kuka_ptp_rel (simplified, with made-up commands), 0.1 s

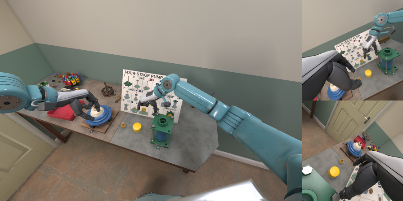R joints 52 24 -52 82 67 -66 -27, 518 -76 190, 0 0 -100, 41 91 0, 56, tips 13 0 125, 15 98 126, 6 44 74. L joints 68 59 -62 125 73 -62 45, 418 142 341, -14 -31 -94, -91 42 0, 15, tips 15 -26 125, 15 -68 126, 7 -44 74. Torso joints 426. Base. Camera 113 -15 685, 68 -14 -72, -20 -98 0

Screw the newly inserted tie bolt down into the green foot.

R: PTP_REL {A1 -0.35, A2 0.65, A3 0.15, A4 0.86, A5 0.07, A6 -0.08, A7 0.15}
R: GRIP(62.1)
R: SET_thumb({thumb_x 0.1, thumb_y -1.0, thumb_z 0.1})
L: PTP_REL {A1 -0.04, A2 0.12, A3 0.03, A4 0.06, A5 0.05, A6 0.07, A7 -0.05}
L: GRIP(15.3)
